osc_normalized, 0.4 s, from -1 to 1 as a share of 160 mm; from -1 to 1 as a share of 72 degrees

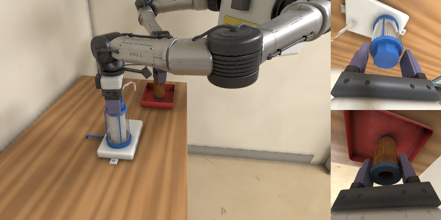R 331 -191 113, 0 0 -100, 0 -100 0, 53. L 587 96 181, 0 0 -100, 29 96 0, 67. Base. Camera 673 683 529, -34 -77 -54, -93 38 4

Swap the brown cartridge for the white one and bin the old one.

[0.000, -0.001, -0.033, 0.000, 0.000, 0.000, -0.52, 0.000, 0.000, 0.000, 0.000, 0.000, 0.000, -0.43, 0.000, 0.000, 0.000]
